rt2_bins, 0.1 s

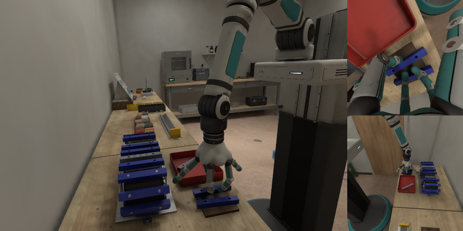R 531 227 38, 0 0 -100, 1 100 0, 31, tips 0 -23 146, 112 -37 129, 14 19 146, -14 19 146, -112 -36 130. Base. Camera 763 703 407, -23 -94 -26, -97 25 -4

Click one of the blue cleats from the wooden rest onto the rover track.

0 128 128 125 128 128 128 206 128 128 128 128 128 128 128 128 128 128 128 128 128 128 128 128 128 128
